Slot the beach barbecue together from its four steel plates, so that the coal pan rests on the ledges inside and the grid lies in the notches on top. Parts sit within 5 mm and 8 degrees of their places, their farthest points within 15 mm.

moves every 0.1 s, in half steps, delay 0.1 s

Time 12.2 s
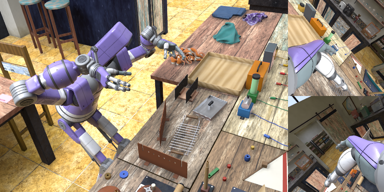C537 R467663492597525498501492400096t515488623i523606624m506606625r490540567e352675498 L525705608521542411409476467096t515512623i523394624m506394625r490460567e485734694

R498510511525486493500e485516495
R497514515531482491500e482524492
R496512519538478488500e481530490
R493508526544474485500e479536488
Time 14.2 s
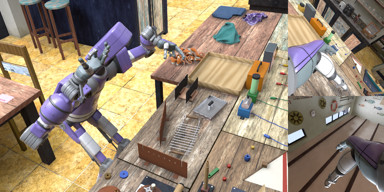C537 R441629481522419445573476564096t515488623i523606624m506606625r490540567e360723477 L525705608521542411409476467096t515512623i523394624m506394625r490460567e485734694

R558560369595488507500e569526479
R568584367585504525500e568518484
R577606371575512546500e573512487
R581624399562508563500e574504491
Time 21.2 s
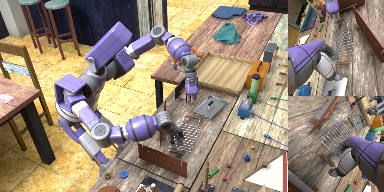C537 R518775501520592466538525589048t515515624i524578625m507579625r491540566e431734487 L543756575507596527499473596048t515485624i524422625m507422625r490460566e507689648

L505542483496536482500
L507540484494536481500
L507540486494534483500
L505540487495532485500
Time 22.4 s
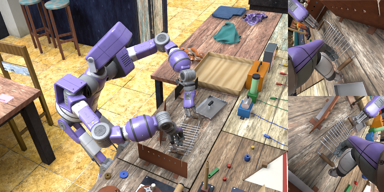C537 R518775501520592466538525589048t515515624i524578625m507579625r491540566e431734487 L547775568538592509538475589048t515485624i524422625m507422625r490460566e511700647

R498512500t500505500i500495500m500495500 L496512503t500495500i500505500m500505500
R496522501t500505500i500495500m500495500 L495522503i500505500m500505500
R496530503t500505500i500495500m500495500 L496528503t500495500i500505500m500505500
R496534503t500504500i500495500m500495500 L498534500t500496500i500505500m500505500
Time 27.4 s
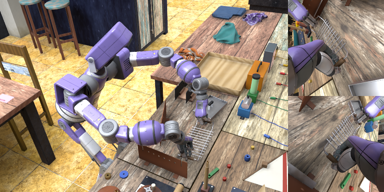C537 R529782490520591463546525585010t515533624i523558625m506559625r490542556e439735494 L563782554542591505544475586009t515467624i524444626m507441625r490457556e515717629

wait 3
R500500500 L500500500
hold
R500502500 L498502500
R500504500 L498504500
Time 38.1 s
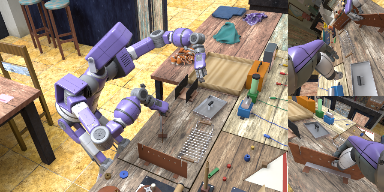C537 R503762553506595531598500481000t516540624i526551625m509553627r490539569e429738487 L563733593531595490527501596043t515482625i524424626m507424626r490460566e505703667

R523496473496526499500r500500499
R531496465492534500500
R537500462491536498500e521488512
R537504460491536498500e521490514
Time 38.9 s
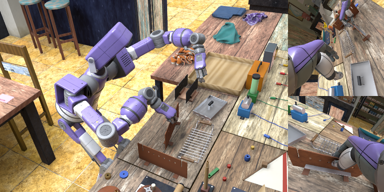C537 R516765540517597517583496444000t515540624i526551625m509554627r490539568e436737492 L563733593531595490527501596043t515482625i524424626m507424626r490460566e505703667

R502496498500504500500e502498502
Re502496502
hold
hold
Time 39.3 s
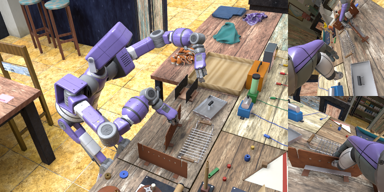C537 R516766539517597517581496441000t515540624i526551625m510554627r490539567e436737492 L563733593531595490527501596043t515482625i524424626m507424626r490460566e505703667

hold
R498490500500502498500
R496492501500508498500
R496494501500514498500
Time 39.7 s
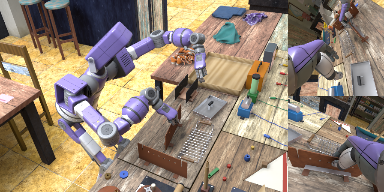C537 R516766539518597516581495441000t515540624i526551625m510554627r490539567e436737492 L563733593531595490527501596043t515482625i524424626m507424626r490460566e505703667

R496498501500518498500
R496500501500516498500
R496502501500510498500
R498500500
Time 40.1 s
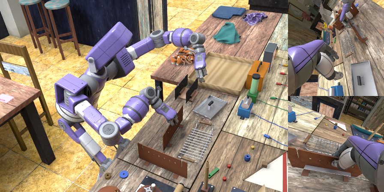C537 R516767539521597514573494432000t515540624i526551625m510554627r490539567e438739494 L563733593531595490527501596043t515482625i524424626m507424626r490460566e505703667

R498500500500502500500
hold
hold
hold
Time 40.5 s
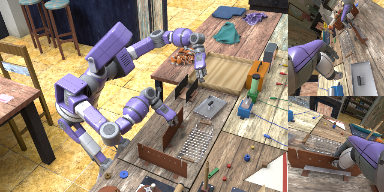C537 R516769539521597513572494431000t515540624i526550625m510554627r490539567e438739495 L563733593531595490527501596043t515482625i524424626m507424626r490460566e505703667

R500498500t502515494i498494498m498494497
Rt500501500i500500501m500499500
Rt500499500i500501500m500501500
Rt500499500i500502500m500502500
R498496500t500499499i500503500m500502499
R498490498t500498499m500503499
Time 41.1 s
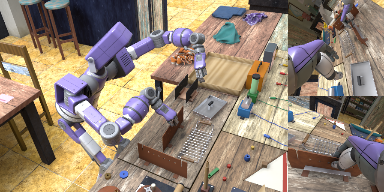C537 R516768539522597513572493431002t515537624i526552626m510556627r490539567e438739495 L563733593531595490527501596043t515482625i524424626m507424626r490460566e505703667

R498478498t500492500i500509500m499509499e504482497
R497464496t500487501i500514500m499512499e503474495
R490446492498498500500t500483501i499517500m499515499r500501499e498466490
R480432484496494501500t500487500i499514499m498512499 Le502506500
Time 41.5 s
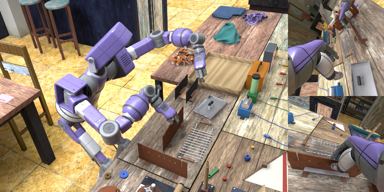C537 R515762539521597513572493431023t515528624i526564626m509567626r490539567e438734494 L563733593531595490527501596043t515482625i524424626m507424626r490460566e505703667

R465426470494490501500t500493500i498508500m498507500
R453424459491486504500t500498500
R442422449489482504500m499500500
R437426444486480503500
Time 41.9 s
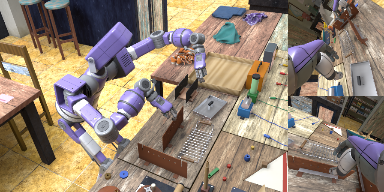C537 R509749533520597510576491436042t515518625i524575626m507576625r490540566e434728489 L563733593531595490527501596043t515482625i524424626m507424626r490460566e505704667

R435434442486480503500e427462454
R433444443486480503500
R433460443487480505500
R435478444487480505500
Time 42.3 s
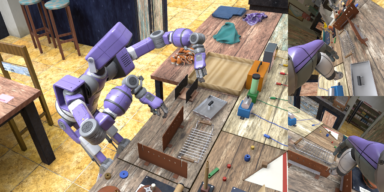C537 R494734520517598503586487450042t515518625i524575626m506575625r490540566e416720478 L563733593531595490527501596043t515482625i524424626m507424626r490460566e505704667

R435490442489480504500
R433498443488480502500
R432500441486480503500
R433500443486480503500e394498490
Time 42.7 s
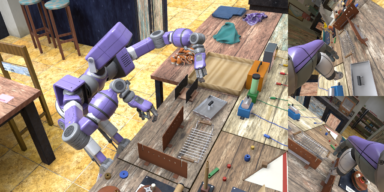C537 R482733510515599497592485463042t515518625i524575626m506575625r490540566e402721474 L563733593531595490527501596043t515482625i524424626m507424626r490460566e505704667

R435500442487480505500e389494495
R433500443487480505500e388496503
R433500443488480502500
R435500442488480502500
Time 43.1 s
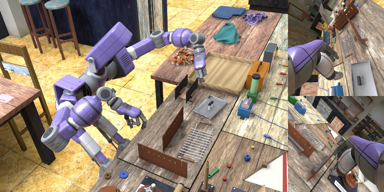C537 R467732496514598488597484480042t515518625i524575626m506575625r490540566e374721474 L563733593531595490527501596043t515482625i524424626m507424626r490460566e505704667

R432500441486480503500
R433500443486480503500
R435500444486480503500
R435500442487480505500
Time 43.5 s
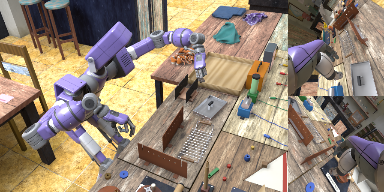C537 R453733484514597482599484495042t515518625i524575626m506575625r490540566e352718480 L563733593531595490527501596043t515482625i524424626m507424626r490460566e505704667

R435500442487480505500
R435500444488480502500e437488542
R443500451488482502500
R455500460490486502500
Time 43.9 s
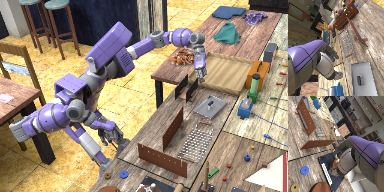C537 R439732472516596475599487511042t515518625i524575626m506575625r490540566e339715489 L563733593531595490527501596043t515482625i524424626m507424626r490460566e505704667

R472502475495492503500
R485502485496496503500
R492500493
hold
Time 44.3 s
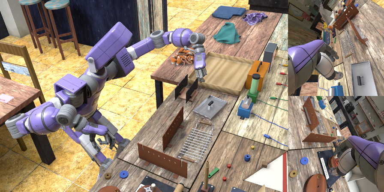C537 R434733467516595472598489516042t515518625i524575626m506575625r490540566e337715491 L563733593531595490527501596043t515482625i524424626m507424626r490460566e505704667

hold
hold
L500500502
L501498504
L502496512500496502500
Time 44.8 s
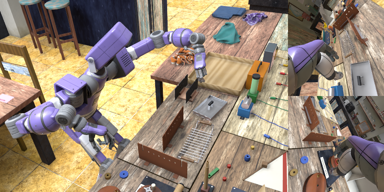C537 R434732467515595472598489516042t515518625i524575626m506575625r490540566e336715491 L563733593531595490527501596043t515482625i524424626m507424626r490460566e505704667

L502494520500492502500
L504492528502490502500
L503490534503488504500e487488517
L503490542501484506500e486490521
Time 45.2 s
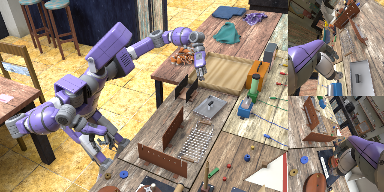C537 R434732467515595472598489516042t515518625i524575626m506575625r490540566e336715491 L564732598530595493522501598043t515482625i524424626m507424626r490460566e503703670

L502488551501480506500e479490529
L502490559502478508500e478494531
L501488563500474508500e476494534
L498490570500472510500e473496536
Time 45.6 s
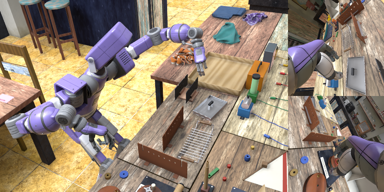C537 R434732467515595472598489516042t515518625i524575626m506575625r490540566e336715491 L564729609526596497507501600043t515482625i524424626m507424626r490460566e499701676

L495494573499470513500e471500539
L491498573495468515500e468504541
L489502576493468518500e468512541
L485508575492466520500e466518542
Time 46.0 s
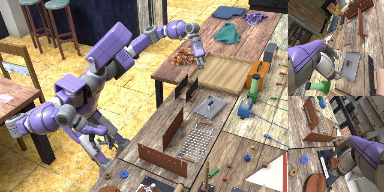C537 R434732467515595472598489516042t515518625i524575626m506575625r490540566e336715491 L562728624517599500485503599043t515482625i524424626m507424626r490460566e493703685

L483514567490466522500e471522537
L481522563487466525500e469530537
L477530554485468526500e472536534
L476536540483470528500e474544530
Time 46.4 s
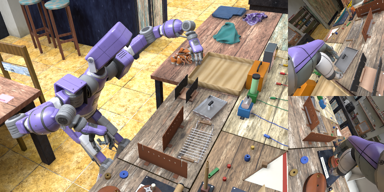C537 R434732467515595472598489516042t515518625i524575626m506575625r490540566e336715491 L559731636504600495464506593043t515482625i524424626m507424626r490460566e488707691

L475540526482472530500e480552523
L474544512480476533500
L477546499480480533500
Re500498500 L494546491477482525500e500570500
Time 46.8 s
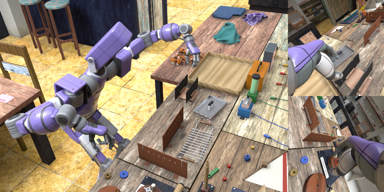C537 R434732467515595472598489516042t515518625i524575626m506575625r490540566e336714491 L553739641485597481444508583043t515482625i524424626m507424626r490460566e483717696

L519544482472484512500e510586488
L537542464468486505500e522604469
L543540442470492502500e531592455
L542530420471496500500e539582441
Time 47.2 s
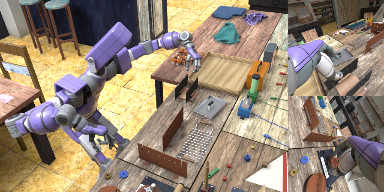C537 R434732467515595472598489516042t515518625i524575626m506575625r490540566e336714491 L555748637477589461434516574043t515482625i524424626m507424626r490460566e485734694

L540518396473502499500e546570427
L535502376475506497500e552554416
L531486355479510496500e556538405
L522468340482514493500
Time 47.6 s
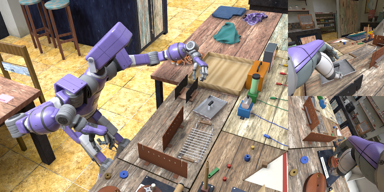C537 R434732467515595472598489516042t515518625i524575626m506575625r490540566e336714491 L564751612476579443435531570043t515482625i524424626m507424626r490460566e497750674

L505464319486520491500
L477480294493530487500e551500373
L446498272501540484500e543490364
L421502269506546478500e534478360
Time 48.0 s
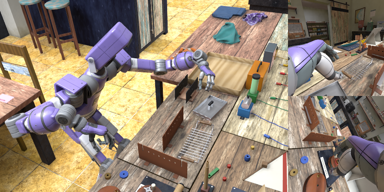C537 R434732467515595472598489516042t515518625i524575626m506575625r490540566e336714491 L562746573470577443451539578043t515482625i524424626m507424626r490460566e508750648

L404496283509546474500e523468364
L393488300510546469500e513454368
L387484319511544465500e502446375
L382484339512540461500e492444383
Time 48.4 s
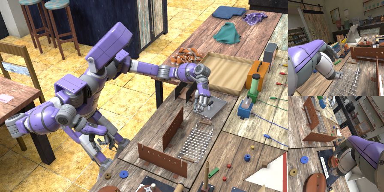C537 R434732467515595472598489516042t515518625i524575626m506575625r490540566e336714491 L542745531469586459487539591043t515482625i524424626m507424626r490460566e511741620

L383484361512536459500e484444395
L390488384512534459500e479440408
L400490402512532459500e473440418
L411492416510528461500e468444427
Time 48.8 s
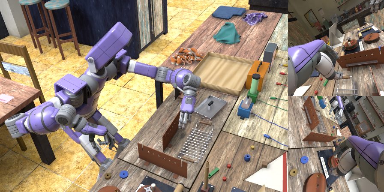C537 R434732467515595472598489516042t515518625i524575626m506575625r490540566e336714491 L520743504487596474522529593043t515482625i524424626m507424626r490460566e507728600

L420494431510524461500e467450438
L429496443509520463500e468454445
L442496455508518468500e468460456
Re500506500 L451496463506516470500e469464461
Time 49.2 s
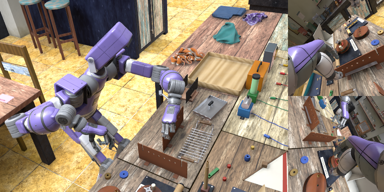C537 R434732467515595472598489516042t515518625i524575626m506575625r490540566e336714491 L506742491507598481541515590043t515482625i524424626m507424626r490460566e502720590

L461498471505512476500e473474471
Re500506500 L469500478504510481500e477478480
L478498484503508485500
L488500492502504489500
